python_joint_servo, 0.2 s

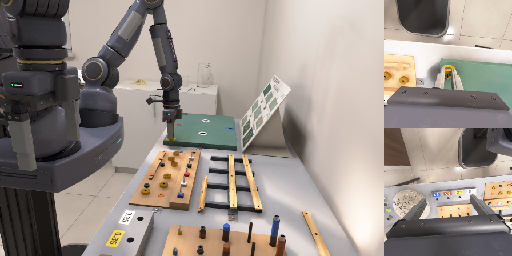R joints 16 -10 -15 113 -21 67 -25, 268 -421 255, 0 0 -100, 0 100 0, 110. L joints -1 30 -17 132 -38 17 23, 320 261 37, 0 0 -100, -2 100 0, 15. Torso joints 531. Base. Camera 538 -801 430, -12 94 -31, 99 13 4
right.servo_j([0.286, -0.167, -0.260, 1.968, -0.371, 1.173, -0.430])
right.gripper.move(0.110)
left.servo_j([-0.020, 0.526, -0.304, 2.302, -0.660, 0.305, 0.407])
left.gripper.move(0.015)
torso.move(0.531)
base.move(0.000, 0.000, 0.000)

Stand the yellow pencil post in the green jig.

left.servo_j([-0.021, 0.528, -0.304, 2.302, -0.661, 0.304, 0.408])
left.gripper.move(0.030)
